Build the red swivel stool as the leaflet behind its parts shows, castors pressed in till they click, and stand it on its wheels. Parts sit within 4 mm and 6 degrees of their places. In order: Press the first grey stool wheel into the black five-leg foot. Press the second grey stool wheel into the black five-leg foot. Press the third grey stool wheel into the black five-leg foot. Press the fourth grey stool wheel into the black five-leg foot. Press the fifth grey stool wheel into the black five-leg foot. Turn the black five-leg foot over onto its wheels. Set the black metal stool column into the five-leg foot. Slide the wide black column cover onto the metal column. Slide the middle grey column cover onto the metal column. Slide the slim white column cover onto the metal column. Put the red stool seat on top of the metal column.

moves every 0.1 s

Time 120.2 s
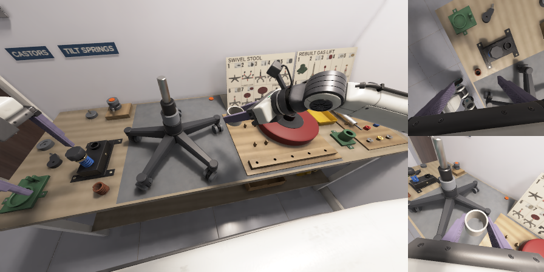C548 R523575346448569550569500572058e626539282 L398577290500600500508500600128e368529224 E488550

R463452505
R464452505500498501500
R463453505500497500500
R460456505500497500500e459481536
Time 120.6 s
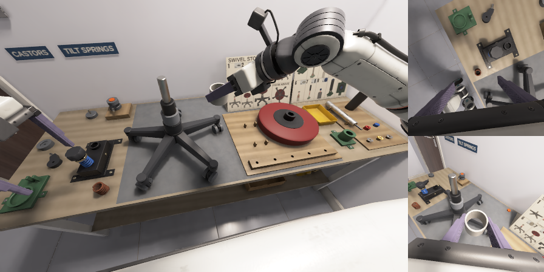C548 R506554347446569548567500575058e611537300 L398577290500600501508500600128e368529224 E488550

R457459506500497500500
R453465507501497501500
R449472507501497501500
R445480507501497501500
